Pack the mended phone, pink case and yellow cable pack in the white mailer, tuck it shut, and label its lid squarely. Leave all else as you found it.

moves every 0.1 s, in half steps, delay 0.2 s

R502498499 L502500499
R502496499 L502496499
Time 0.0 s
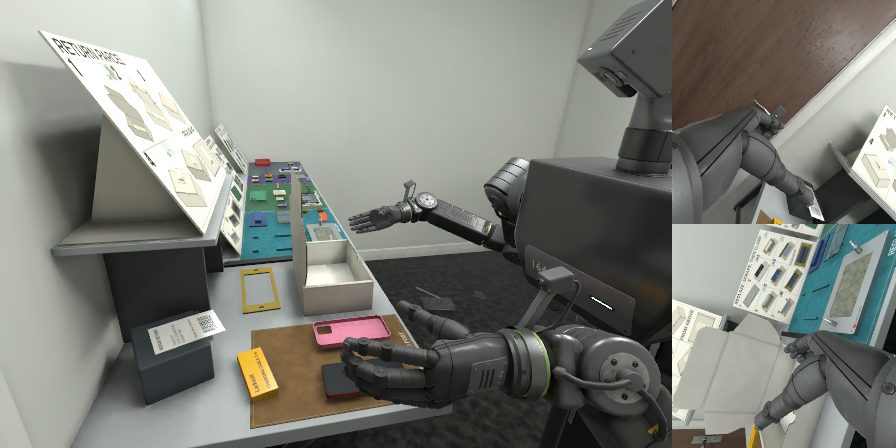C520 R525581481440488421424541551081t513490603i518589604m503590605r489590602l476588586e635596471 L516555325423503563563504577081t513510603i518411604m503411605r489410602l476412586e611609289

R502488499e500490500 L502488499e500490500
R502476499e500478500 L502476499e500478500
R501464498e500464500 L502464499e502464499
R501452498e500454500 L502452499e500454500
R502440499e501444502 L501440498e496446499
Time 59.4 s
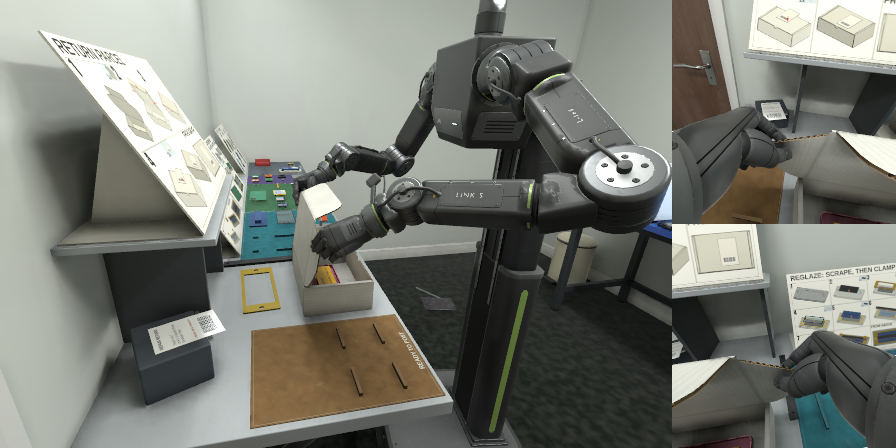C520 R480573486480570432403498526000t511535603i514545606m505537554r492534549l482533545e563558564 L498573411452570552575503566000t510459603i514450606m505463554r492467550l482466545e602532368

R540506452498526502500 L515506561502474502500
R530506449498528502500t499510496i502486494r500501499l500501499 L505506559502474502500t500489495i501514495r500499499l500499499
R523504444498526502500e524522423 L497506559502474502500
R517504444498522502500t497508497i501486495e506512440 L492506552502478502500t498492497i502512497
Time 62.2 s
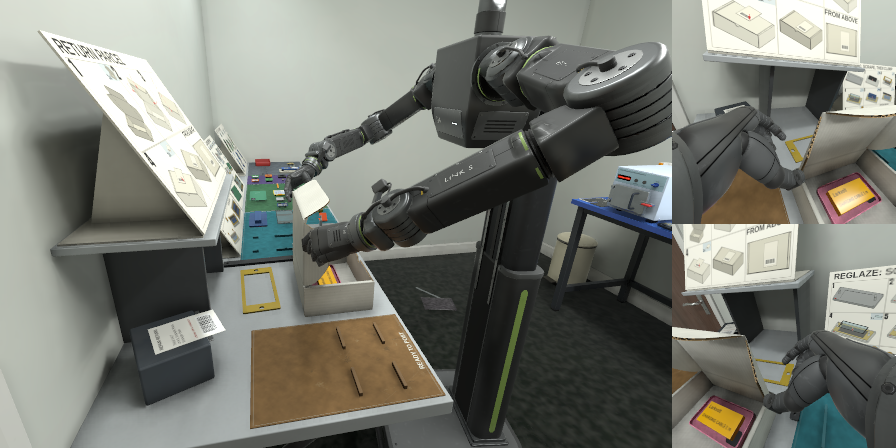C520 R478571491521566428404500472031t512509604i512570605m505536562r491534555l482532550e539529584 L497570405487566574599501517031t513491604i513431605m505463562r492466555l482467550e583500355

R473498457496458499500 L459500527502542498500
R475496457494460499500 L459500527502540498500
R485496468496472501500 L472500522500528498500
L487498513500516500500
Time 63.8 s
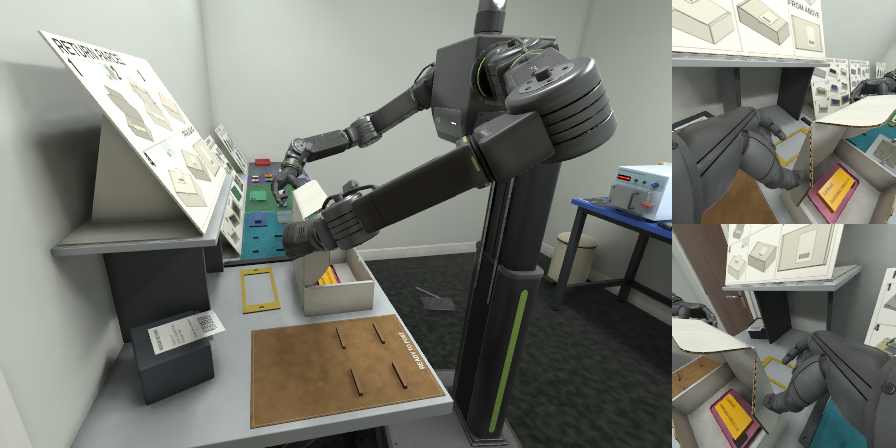C520 R473570481542564436416500446031t512509604i512570605m505536562r491534555l482532550e530532570 L489570412510564576599500487031t512491604i513431605m505463562r492466555l482467550e569504359

R535502463500502502500t501500500 L515500551500500502500
R538506468498502508500e503504503 L520504548498500508500
R542510477494500515500t502500500e512508511 L527510541496500516500
R547516490495500523500e524512520 L540516532497500524500t502499501
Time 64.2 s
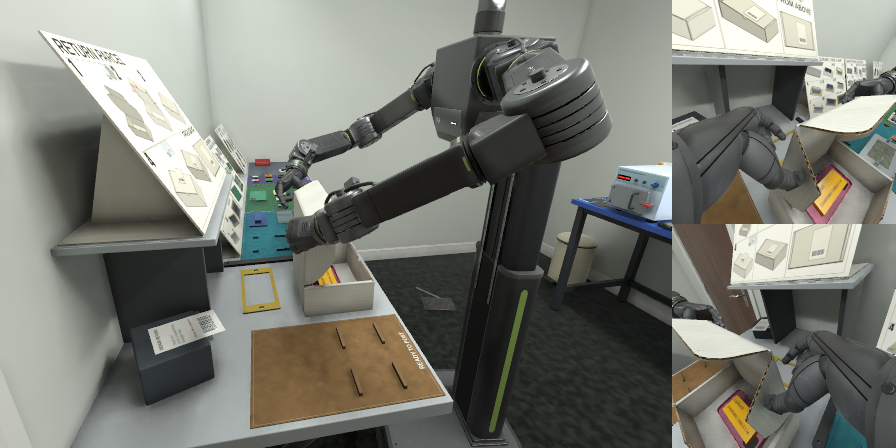C520 R478571475541565436416500446031t511509604i512570605m505536562r491534555l482532550e531532570 L491570419510565576599500487032t511492604i513431605m505463562r492466555l482467550e568504359

R553520502493500529500e535518526 L548520523496500528500
R555524509493500531500t502501501 L554526516493498531500t503498501
R555528511490500533500 L554530514492498533500
R553534512492500533500t503501500 L553536512492500533500t502499500i500502500
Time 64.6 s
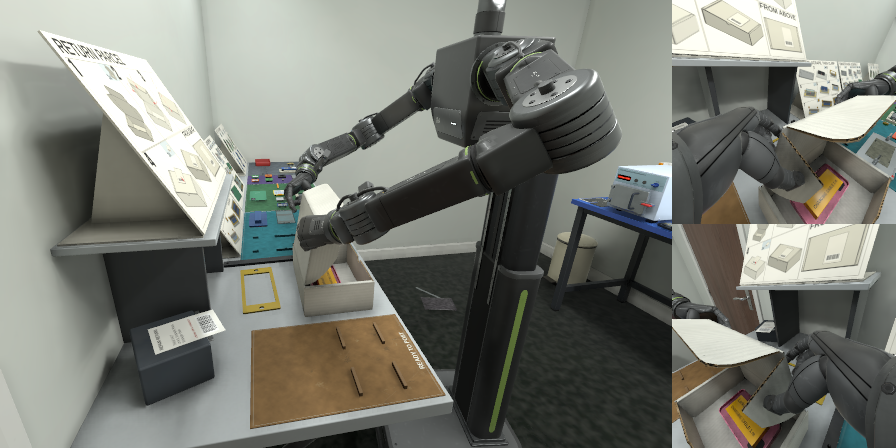C520 R485573473533567434416488446032t512508604i512570605m505536562r491534555l482532550e535534574 L496573424502567574598512486032t511492605i513431605m505463562r492466555l482467550e575509358

R551540512492500533500t503501500 L551542512492500533500t501494499i501509499m500500499r500500499l500500499
R546544513492500533500 L545548508492500533500t500495499m500500498r500500498l500500498
R542548512492500533500 L544552506492498533500t500494499i500510499m500500497
R537550510493500531500 L538552503493498531500i500508500r500500498l500499498
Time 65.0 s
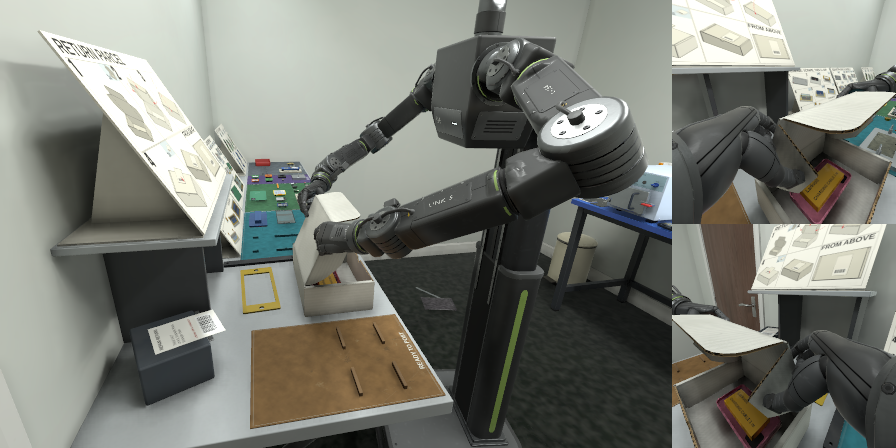C520 R492579475520569431420471447032t513509605i512570605m505536562r491534555l482532550e544539578 L504578426490569571594529485030t512490605i513431605m505463561r492466555l482467549e585518360

R530546511494500527500 L534550502493498529500m500500497r500500498
R519532508499494520500 L523536499492506519500t502497500i500506500r500500498l501500498
R509516506506488512500 L513522499490512508500t502499501i499504500m500500498r500500498l500500498
R501506504509482506500 L502508498488518499500t502501501i499503500r500499498
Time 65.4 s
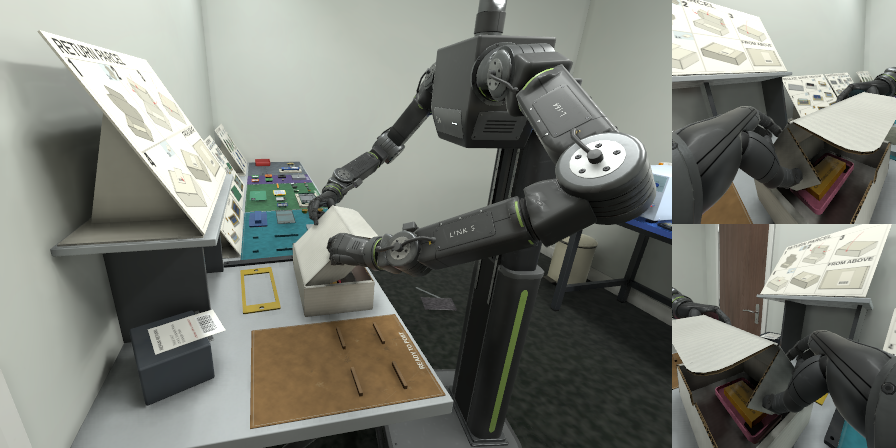C520 R498586477509569428427456448033t513508605i513570605m505536562r491534555l482532550e556549575 L509586426478569569588545484027t511488604i514433605m505463558r492466552l482466547e594527364

R498500502512478503500 L498502498486522497500t502502500i499502500r499499500l500499500
R498496502514476501500t501503500 L498498498487524495500t503501500m500500501l500500501
R498494502514476501500t500502500i500498500 L501498496487524495500t502500500i500501500r500500501
R497494503514476501500t500507500i501493500m500500499r500500499 L501496496485524494500t500499500r501500500
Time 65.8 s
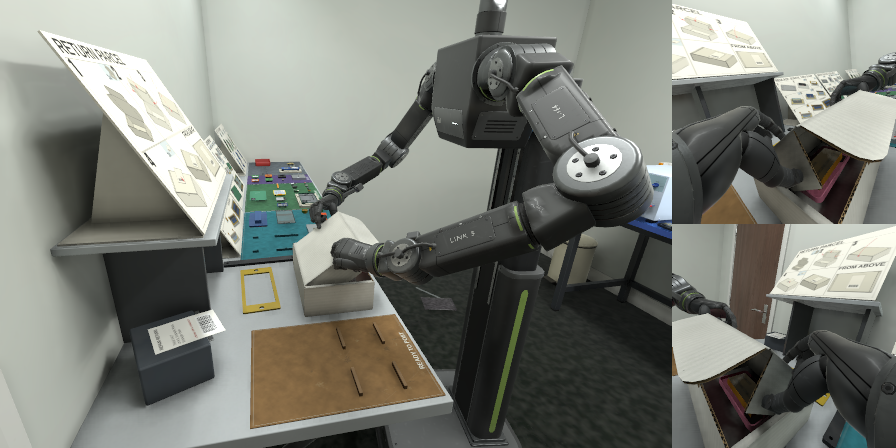C520 R498588477513573433434456439033t514508605i512570605m505536562r491534555l482532550e554548575 L510587426483573566585545473030t511490605i513432605m505463557r492465551l482466546e589523362

R500496502514476501500t500508500i501492500m500500498r500500498l500501498 L504494493485522494500i501500500m500500499r501500499l500500499
R502498502513482499500t500508499i501492499m500500497l501500498 L513482472488514499500t499500500i500499500r500500499
R503500503511490496500t500507499i500492499m500500497r500500498l501500498 L526470450491504502500t501497500i499500500m500500505r499501505l501501504
R507502504508496494500t500504499i500492499m500500497r500500498l501500498 L547458437494494509500t501495500i499500500
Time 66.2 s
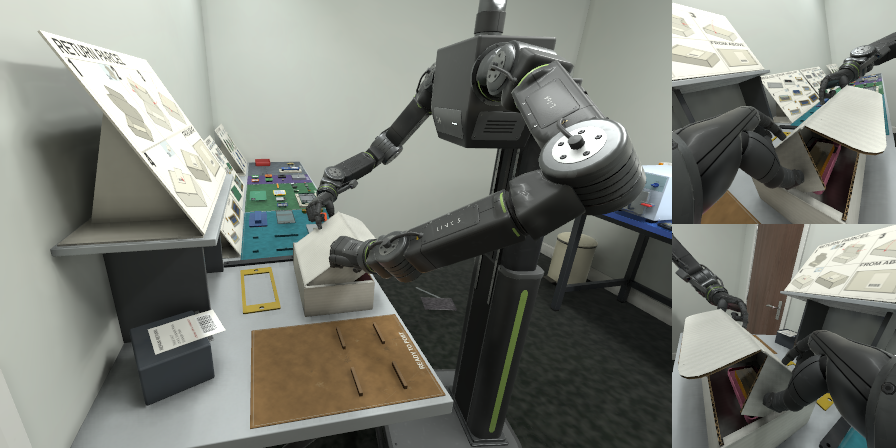C520 R497587478521578441443460428027t513513605i513567605m505536561r491534554l482533549e548545574 L510587425493578562582540459030t512490605i513431605m505463557r492465551l482466546e583518360

R510504502505500495500t500501500i500494500m500500497r500500498 L572454438494486515500
Rt500499500i500496500r500501498l500501499 L593462462493480521500t500495500r500500501l500500501
R505504503503500497500t501498500i500497500m500501500 L607474490492476525500t500496500
Rt501498500i500498500m500500502r500500501l500500501 L616486521489470528500t500496500
